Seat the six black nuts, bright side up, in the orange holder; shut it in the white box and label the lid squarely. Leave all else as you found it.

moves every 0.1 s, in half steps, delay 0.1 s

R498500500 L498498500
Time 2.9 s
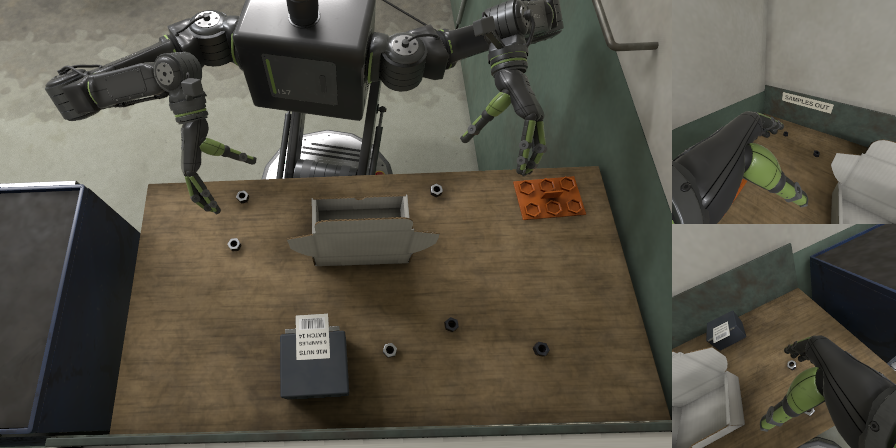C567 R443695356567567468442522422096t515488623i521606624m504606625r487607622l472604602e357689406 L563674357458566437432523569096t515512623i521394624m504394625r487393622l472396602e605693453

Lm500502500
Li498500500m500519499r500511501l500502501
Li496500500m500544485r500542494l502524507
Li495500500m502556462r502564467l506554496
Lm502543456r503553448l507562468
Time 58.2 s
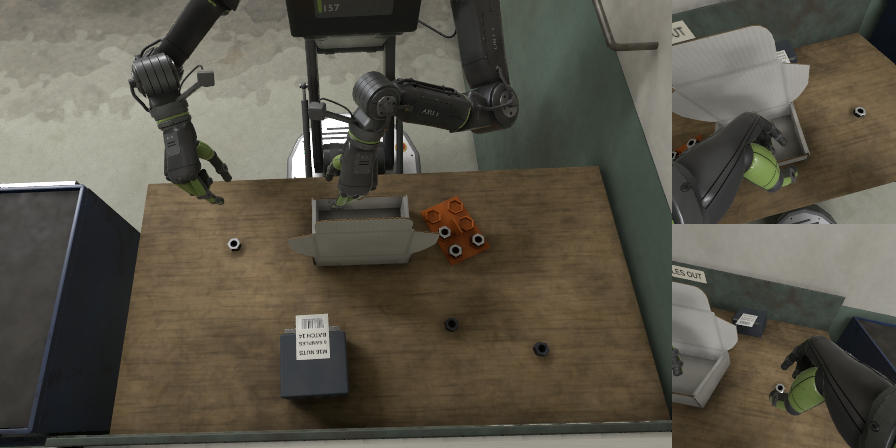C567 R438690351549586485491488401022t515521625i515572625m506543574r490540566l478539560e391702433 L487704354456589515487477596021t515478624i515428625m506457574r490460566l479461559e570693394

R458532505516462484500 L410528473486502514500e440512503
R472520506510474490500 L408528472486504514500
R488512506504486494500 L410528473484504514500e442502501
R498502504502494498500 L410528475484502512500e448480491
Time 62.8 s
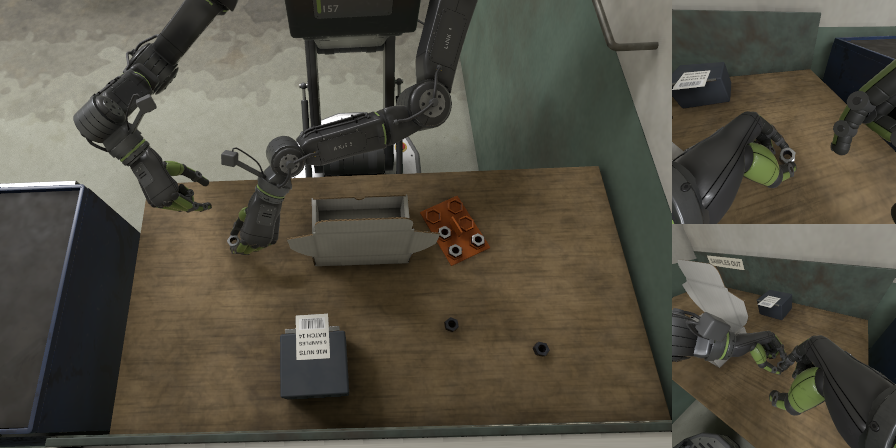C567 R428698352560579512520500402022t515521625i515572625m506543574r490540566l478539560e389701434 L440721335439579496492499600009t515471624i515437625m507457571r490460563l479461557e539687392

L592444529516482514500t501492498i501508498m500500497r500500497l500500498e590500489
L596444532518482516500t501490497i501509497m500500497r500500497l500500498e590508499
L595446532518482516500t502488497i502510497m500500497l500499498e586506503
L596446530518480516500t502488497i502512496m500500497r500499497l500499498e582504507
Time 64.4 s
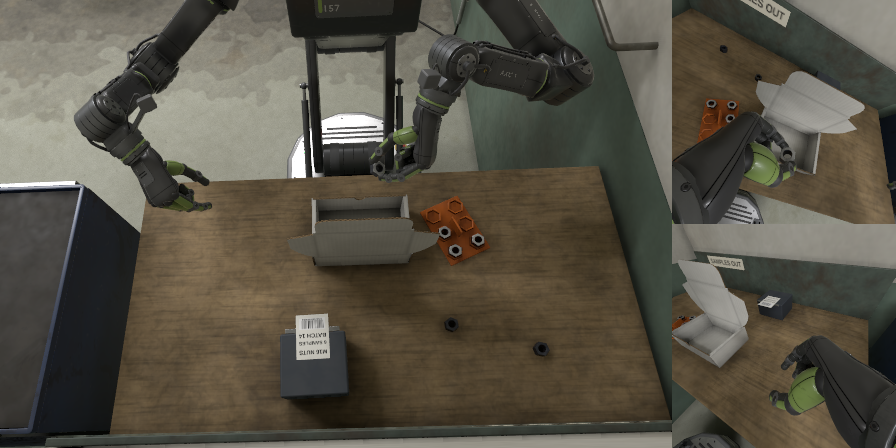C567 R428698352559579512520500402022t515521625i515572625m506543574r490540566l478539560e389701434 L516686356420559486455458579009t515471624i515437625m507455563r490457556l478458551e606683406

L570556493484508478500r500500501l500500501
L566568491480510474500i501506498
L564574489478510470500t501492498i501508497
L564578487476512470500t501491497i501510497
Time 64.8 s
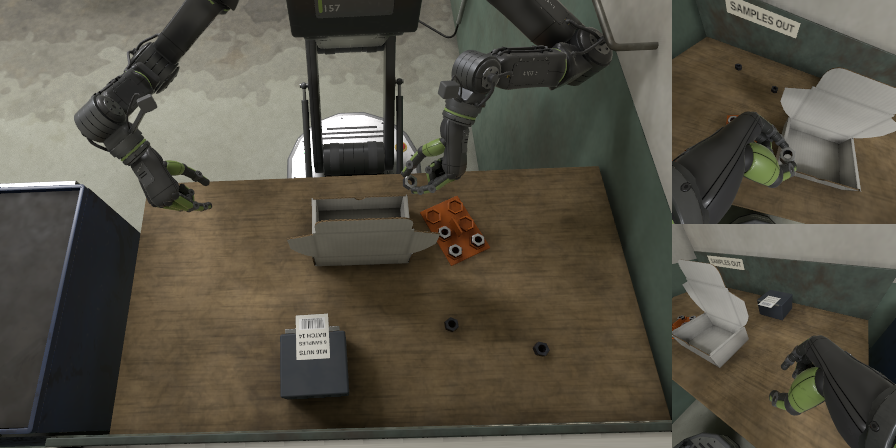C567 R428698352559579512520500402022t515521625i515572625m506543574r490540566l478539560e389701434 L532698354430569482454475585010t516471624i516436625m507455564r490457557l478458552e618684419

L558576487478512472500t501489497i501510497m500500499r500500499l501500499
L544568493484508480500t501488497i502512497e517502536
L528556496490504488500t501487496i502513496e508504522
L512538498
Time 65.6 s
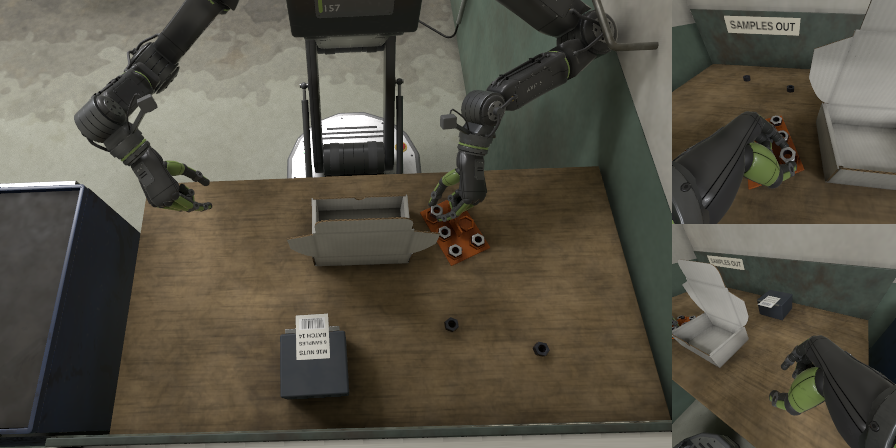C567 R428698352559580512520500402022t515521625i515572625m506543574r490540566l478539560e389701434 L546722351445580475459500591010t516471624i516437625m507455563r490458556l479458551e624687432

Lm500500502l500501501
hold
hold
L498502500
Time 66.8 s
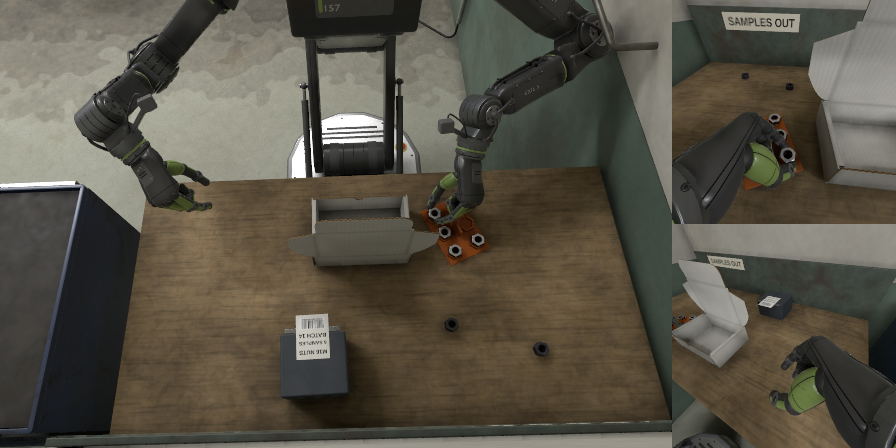C567 R428698352559580512520500402022t515521625i515572625m506543574r490540566l478539560e389701434 L545724350445580475459500591010t515472624i515436625m507455565r490458557l478459552e623688431

Lt501489497i501510497r500499499
Lt501487497i502512497r500499499
Lt501486496i502513496m500500499r500499499e494520508
L500500502e484542518
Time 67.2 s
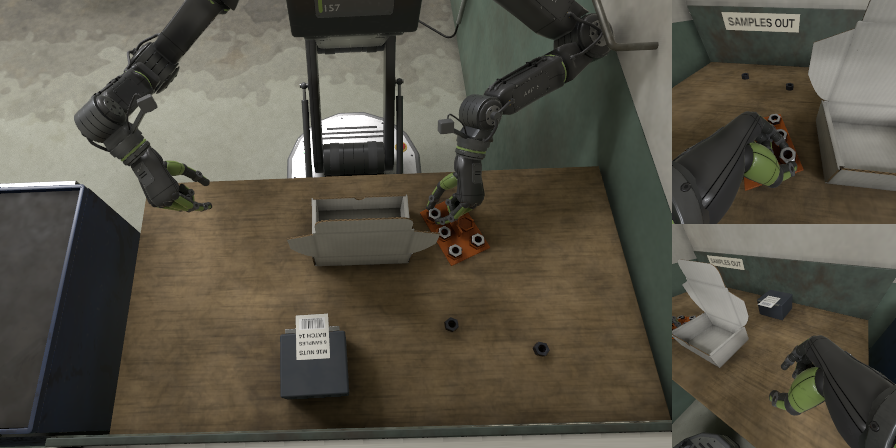C567 R428698352559580512520500402022t515521625i515572625m506543574r490540566l478539560e389701433 L545724350445580475459500591010t516471624i515437625m507455564r490457557l478458551e623688431

Le478554522
Le474556524
Le468558523
Le462560523
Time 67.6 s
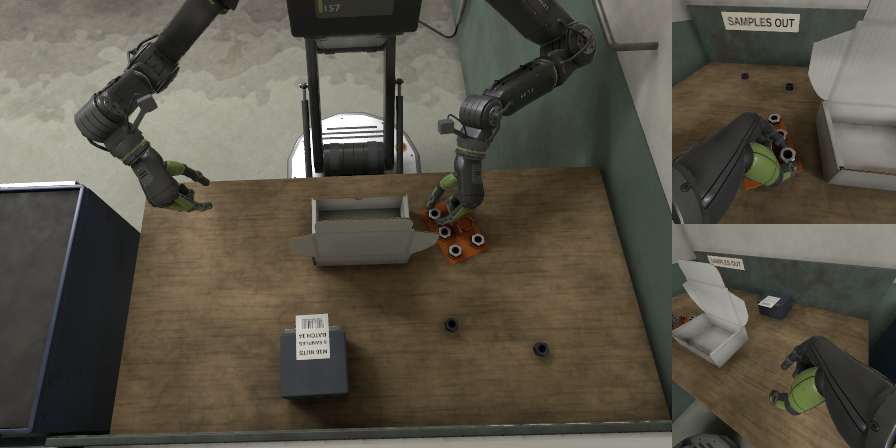C567 R428698352559580512520500402022t515521625i515572625m506543574r490540566l478539560e389701434 L545724350445580476459500591009t516471624i515437625m507455563r490457556l478458551e618698435

L500498502e456562523
Le450560523
Le442560521
L500498500498500500500t500488497i502512497r500500499e436558521
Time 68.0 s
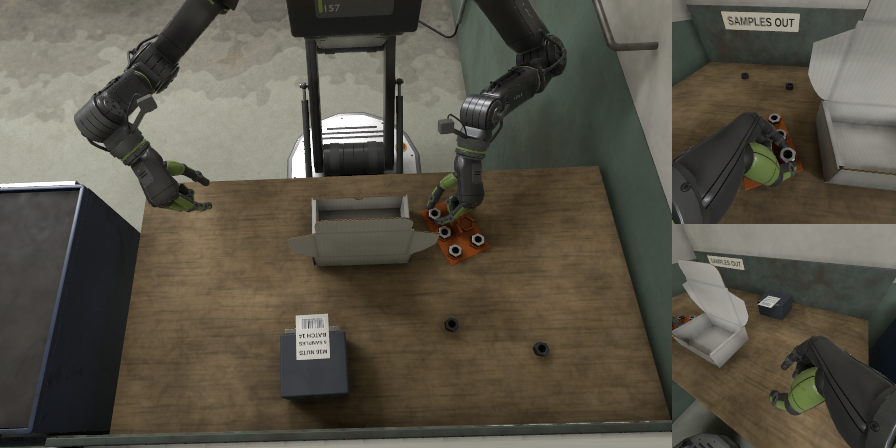C567 R428698352559580512520500402022t515521625i515572625m506543574r490540566l478539560e389701433 L545724350445580476459499591009t516471624i515437625m507455563r490457556l478458551e609711440

Lt500491498i502509498m500499499e430554519
Le434544515
L502498502i501509497
hold
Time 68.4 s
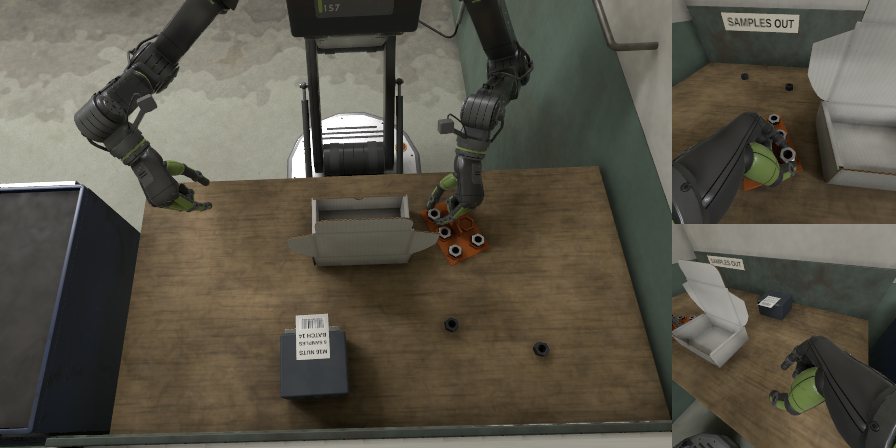C567 R428698352559580512520500402022t515521625i515572625m506543574r490540566l478539560e389701433 L545724350445580476459500591010t516471624i516437625m507455562r490457556l478458551e594723444

hold
Lt500492498i501508498
Lt500491498i501509498
Lt501495499i501505499
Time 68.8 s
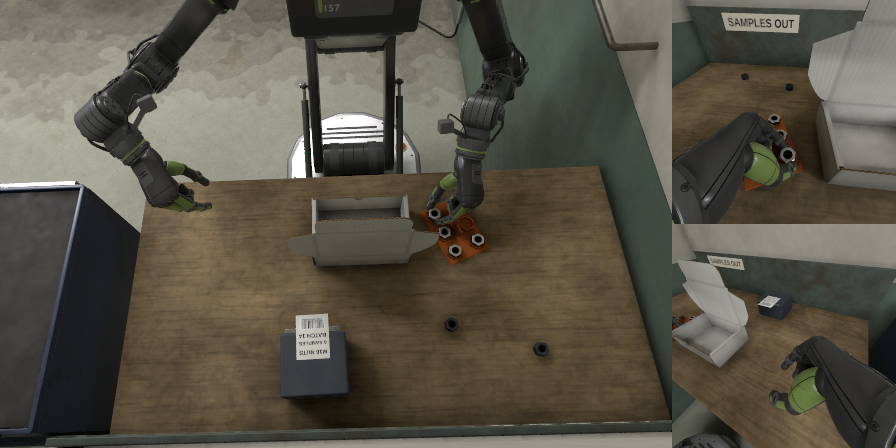C567 R428698352559580512520500402022t515521625i515572625m506543574r490540566l478539560e389701433 L545724350445580476459500591011t516471624i515437625m507455562r490457556l478458551e594723444

Lt500499500i500501500
Lt500502500i500498500
Lt500504500i500496500
hold
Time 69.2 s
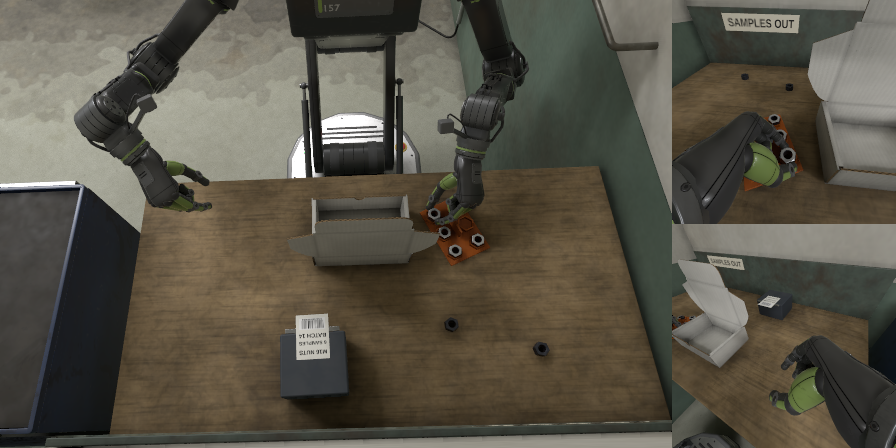C567 R428698352559579512520500402022t515521625i515572625m506543574r490540566l478539560e389701434 L545724350445580476459500591012t515473625i515436626m507455562r490457556l478458551e594723444

hold
hold
hold
L502492502
L502482502
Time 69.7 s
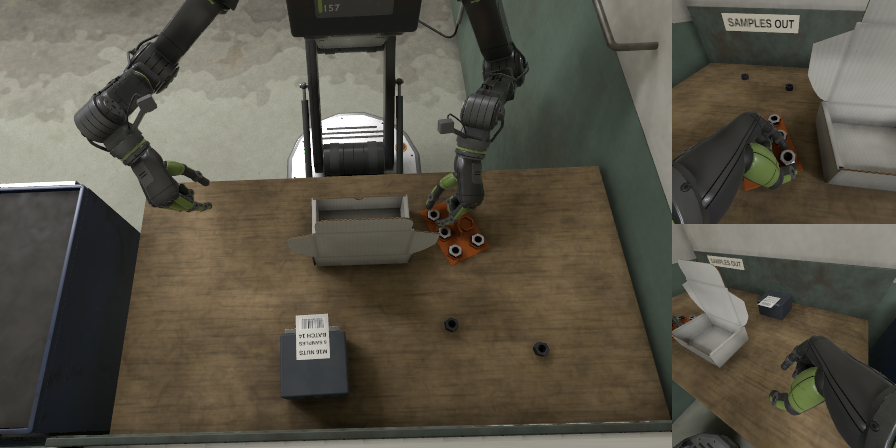C567 R428698352559579512520500402022t515521625i515572625m506543574r490540566l478539560e389701433 L545724350445580476459500591017t515476624i515433625m507455562r490457556l478458551e594723444

L502470494i500499500m500501503r500502502l500501502
L502464478500498500500m500501506r500501504l501502503
L503470454500494500500t500503500i500496500r500502507l501502506
L505486424500492500500i500496500m499500506l501501503
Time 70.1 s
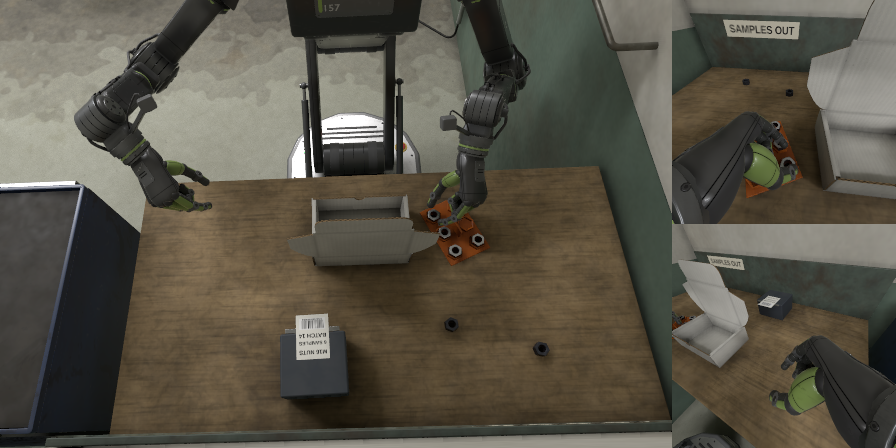C567 R428698352559580512520500402022t515521625i515572625m506543574r490540566l478539560e389701433 L546719348445580475458500591017t515476624i515432625m507455565r490458558l478459553e593722439

L506498404500490500500m499500506r500500504
L508502398500490500500r500500502l500500502
L508502398498490500500m500500502r500500502
L508502398498488500500m500500502r500500502
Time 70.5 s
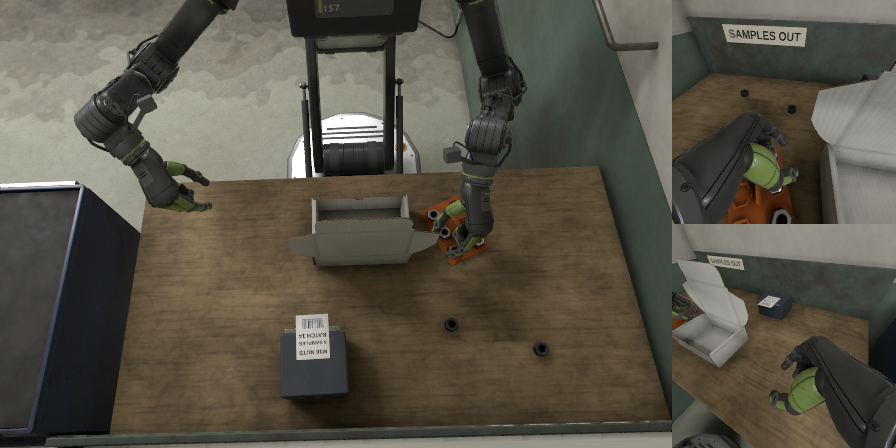C567 R428698352559580512520500402022t515521625i515572625m506543574r490540566l478539560e389701434 L546718328447580472453499588021t515478624i515428625m506456572r490459563l478460556e587718425

L508502398498488500500r500500502l500500502
L508502398498488500500r500501501
L507502408498490500500m500500501r500501501
L505500430498492500500l501500501
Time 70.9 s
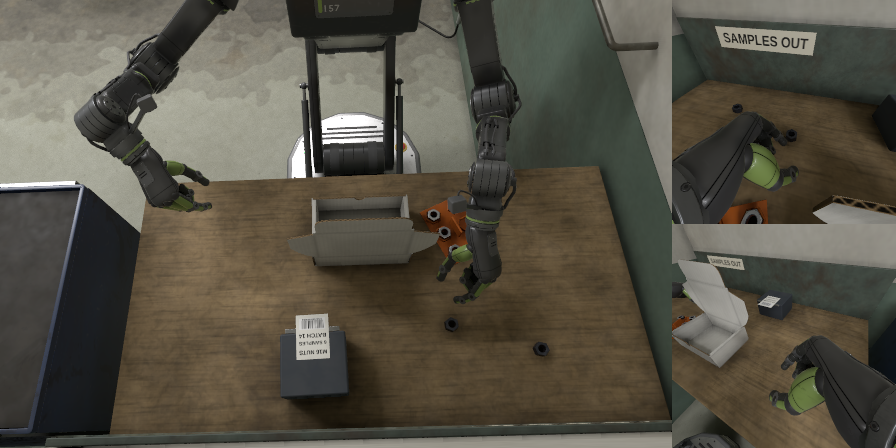C567 R428698352559580512520500402022t515521625i515572625m506543574r490540566l478539560e389701434 L548719305449580468446499584022t515479624i515428625m506456574r490459566l478461559e579711410

L505500458498494498500
R502496504 L504500482
hold
hold
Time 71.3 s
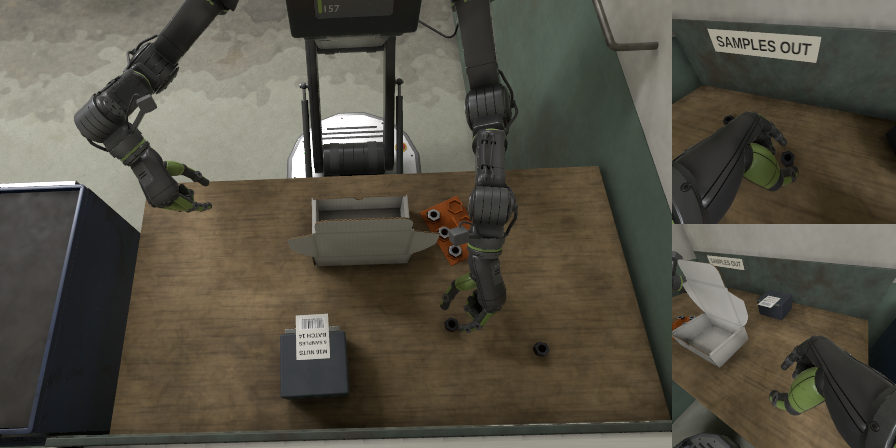C567 R428698352559579512520500402022t515521625i515572625m506543574r490540566l478539560e389701434 L549719294451580466443500582022t515479624i515428625m506456574r490460566l479461560e574705403

hold
R522498502492492502500 L502506498
R544498503482484502500 L504516496500500502500
R570498505472474504500 L504526494
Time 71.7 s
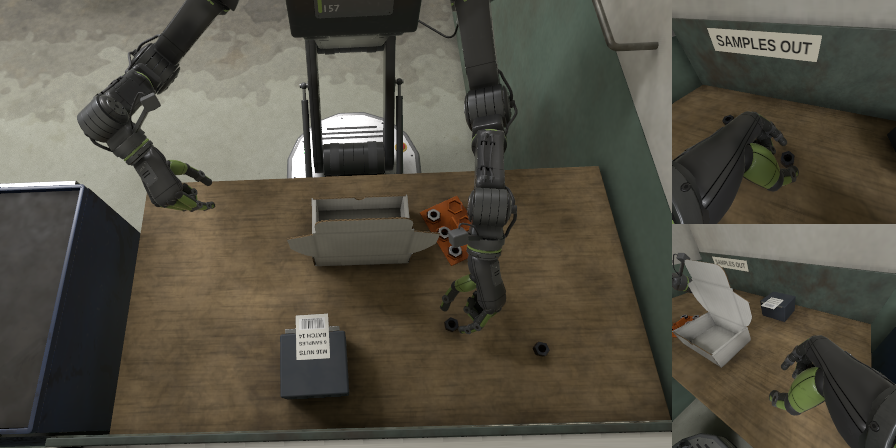C567 R431698352558580511524496403022t515521625i515572625m506543574r490540566l478539560e389701434 L549720294451580465443500582022t515479624i515428625m506456574r490460566l479461560e574705403

R588498505464466503500 L504530492t500495500i500505500
R596498508460462503500 L504522496
R596498508460460503500 L504510500t500495500i500505500
R596498508460460503500 L502504502t500496500i500505500
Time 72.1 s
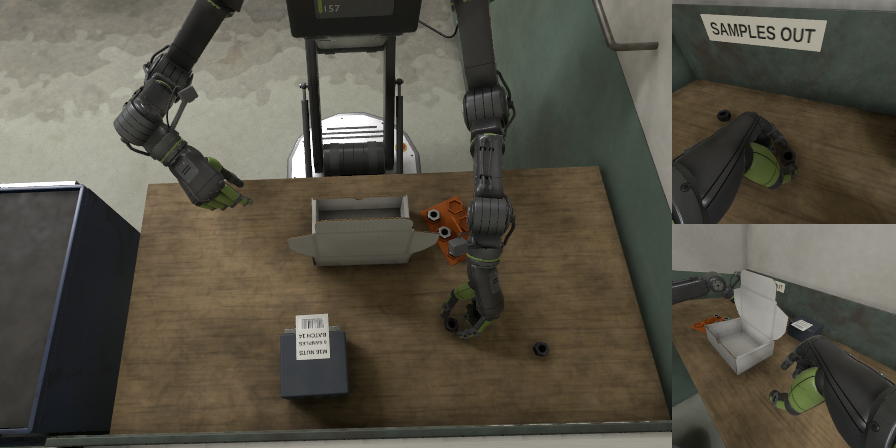C567 R449698353554584503548472417022t515521625i515572625m506543574r490540566l478539560e396707432 L549726292450580466443500582016t515475624i515431626m506456574r490460566l479461560e573705403

R596500508460462503500 Lt500496500i500505500
R594500508460462501500e550526475 Lt500496500i500505500
R596500508460460501500e554524473 Lt499500500i500501500
R594500508460462503500e550516471 Lt500495498i501506498m500500499r500500499l500500499
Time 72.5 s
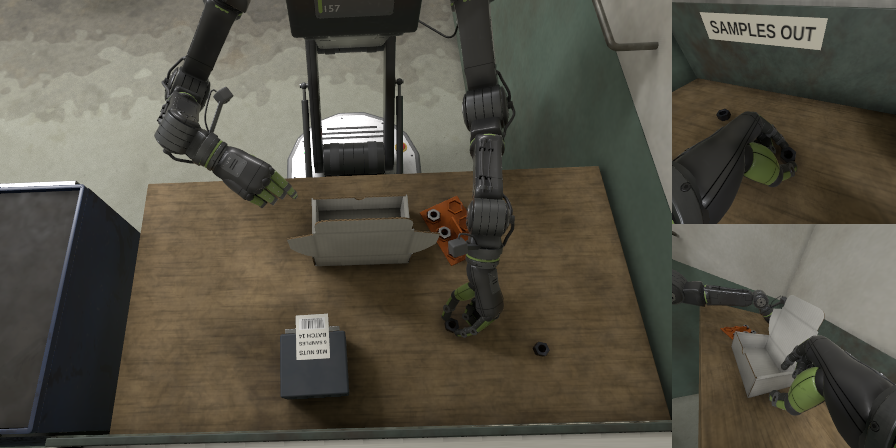C567 R470699354553585493569452446022t515521625i515572625m506543574r490540566l478539560e405713427 L549726292451580465443500582011t516472625i515435626m506456574r490460566l479461560e573706403

R594500508460462503500e549512469 Lt500489497i501511497m500500497r500500497l500500497
R594500508460462503500e551510467 L500486502t501485496i502514496
R594500508460462503500e553506465 L504472506500502502500m500500497r500500497
R592500507460462503500e553500465 L518462520502506512500t502486496i502514495m500500497r500500497l501499498
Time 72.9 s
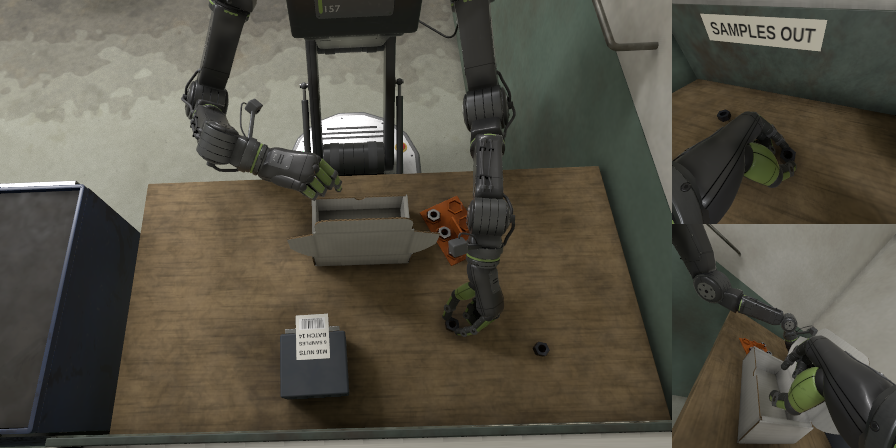C567 R490699355554582482581443484022t515521625i515572625m506543574r490540566l478539560e416716420 L549725292450580466443500582009t515471624i516437625m506456572r490460564l479461557e573706403

R592500507460460503500e555496465 L533462539504512524500m500500497l501499498
R592500507460462503500 L549470559505516536500m500500497r500500497l501499498
R592500507460462503500 L561480573507520544500i502514496m500500497r500500497l500500498
R592500507460462503500e547478457 L563482579507522546500
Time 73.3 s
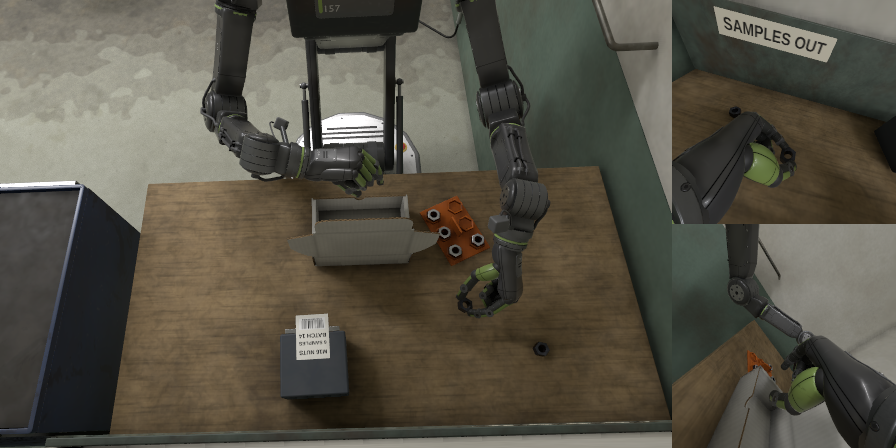C567 R511699356558577474581447524022t515521625i515572625m506543574r490540566l478539560e428715413 L557718302432569473452486587009t515471624i515437625m506456568r490460561l479459555e581707408

R590500505460462503500e529462450 L559480579507522548500m500500497r500499497l500500498
R586502505460462503500e519450444 L549482575511520546500
R584502505460462503500e533450447 L541482571517516544500m500500497l500499498
R584502505460462503500e557458457 L529482568523512542500
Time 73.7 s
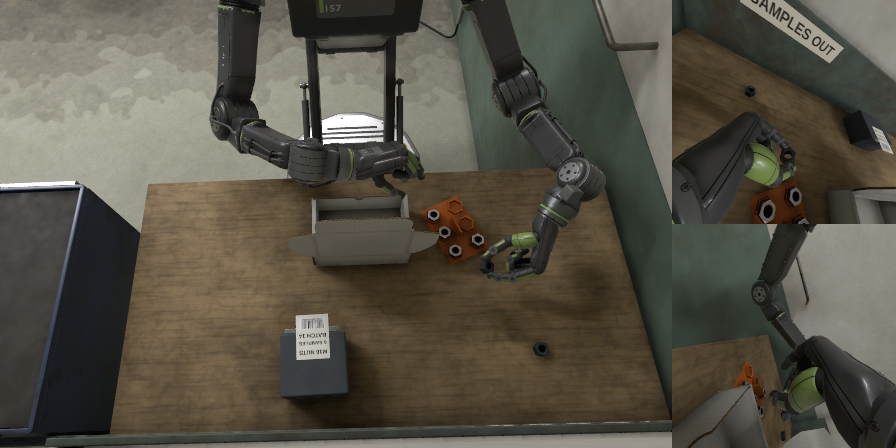C567 R532700357564570469570463561022t515521625i515572625m506543574r490540566l478539560e436708402 L568713319410542489473467591009t515470624i515437625m506456565r490459558l479459553e592711418

R584500505462462501500 L519484566527508540500m500499498r499499499
R570500505468468501500 L507486562531504537500
R548498503478478502500 L497486558535502533500
R520496502488490502500 L487486556542500531500r500498499
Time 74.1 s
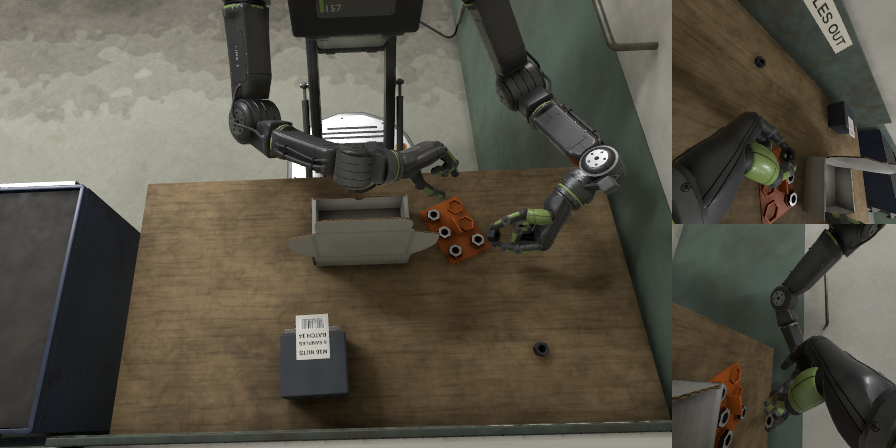C567 R549700358571563468553483583022t515521625i515572625m506543574r490540566l478539560e449700395 L571709333401516499490443582009t515470624i515437625m506455563r490459557l478459552e596712424

R504496502496498500500 L481486554546498529500
L479484552544498529500
L479486554546498529500
L479488554546498527500
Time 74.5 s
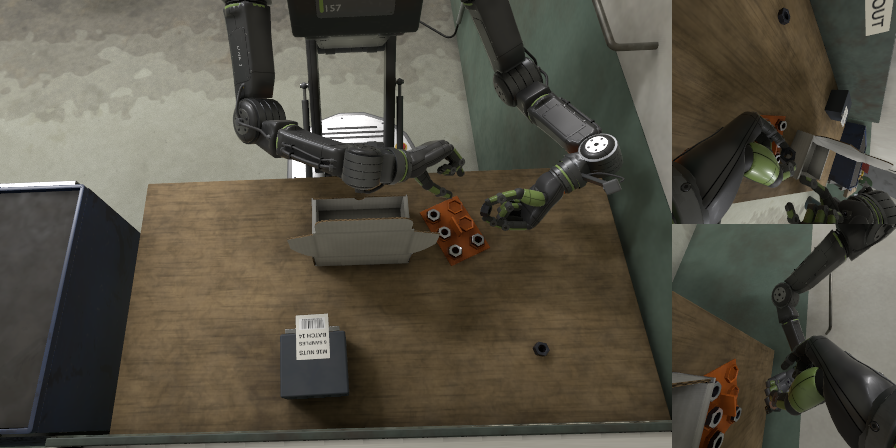C567 R551700358572562468550486585022t515521625i515572625m506543574r490540566l478539560e452698394 L567706344400493498505419559009t515470624i515437625m506455563r490457556l478459551e597715429

L481486552544498527500
L483488542536500523500
L488490528524500514500
L492494516512500508500
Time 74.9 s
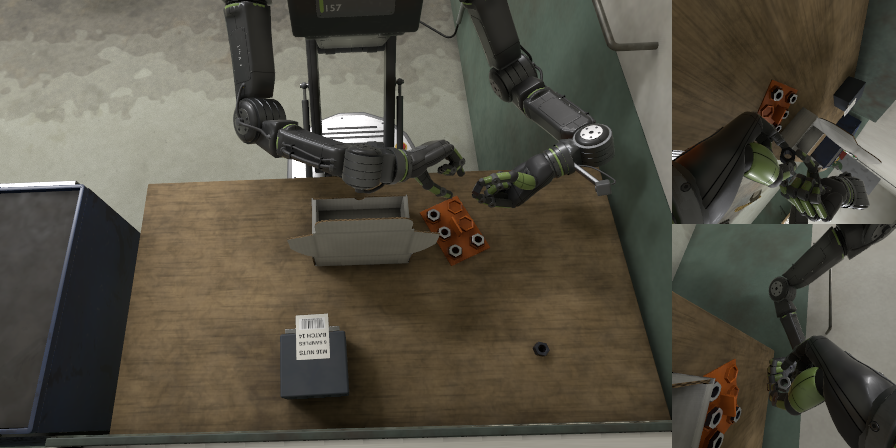C567 R551700358571562468551486585022t515521625i515572625m506543574r490540566l478539560e452698394 L564703354403477493519408533009t515470624i515437625m506455563r490457556l478459551e596719435

L496496506
hold
hold
hold
hold
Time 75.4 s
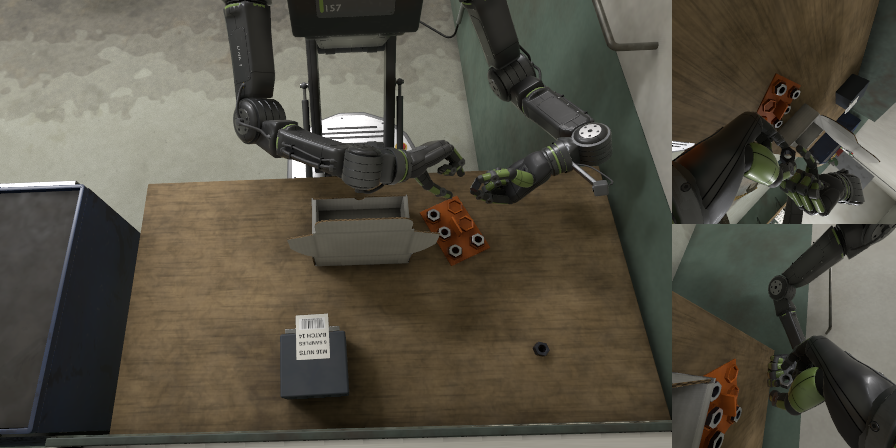C567 R551700357571562468551486585022t515521625i515572625m506543574r490540566l478539560e452698394 L564703355404475492522407530009t515470624i515437625m506455563r490457556l478459551e595719436

R496498502 L496496502
R494498502
hold
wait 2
R510494504
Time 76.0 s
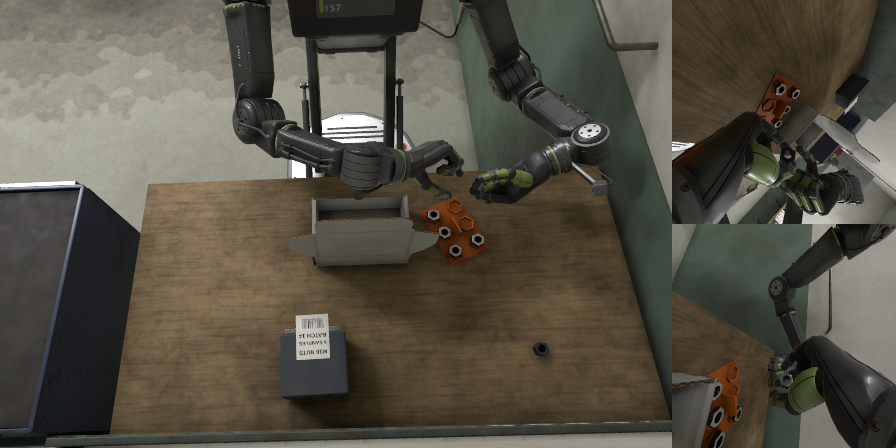C567 R550700357571562468551486585022t515521625i515572625m506543574r490540566l478539560e452698394 L564702355404475492522407530009t515470624i515437625m506455563r490457556l478459551e595719436

R522490504
R532488503502500500500e520480488
R536490501t500507500i500495500e518472484
R526492498e514474486
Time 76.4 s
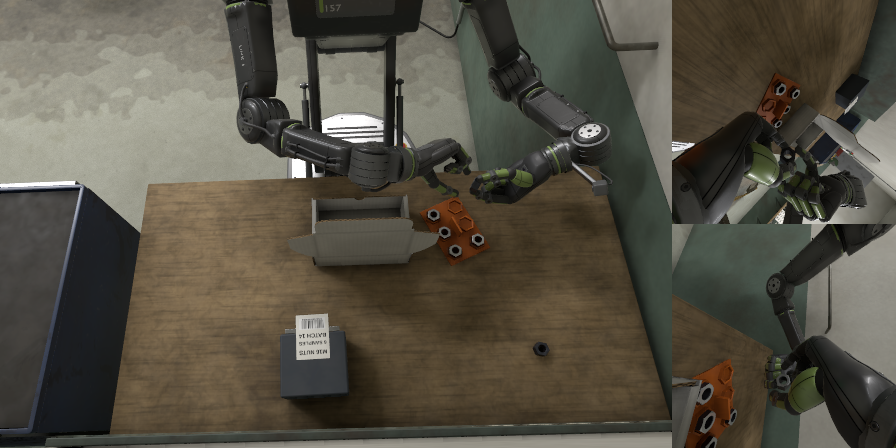C567 R555699358571563469551485585022t515521625i515572625m506543574r490540566l478539560e455696393 L564703355404475492522407530009t515470624i515437625m506455563r490457556l478459551e595719436

R514496498i500495500e508482492
R504498498t500505500i500495500e500488494
Rt500505500i500495500e496490494
Ri500495500
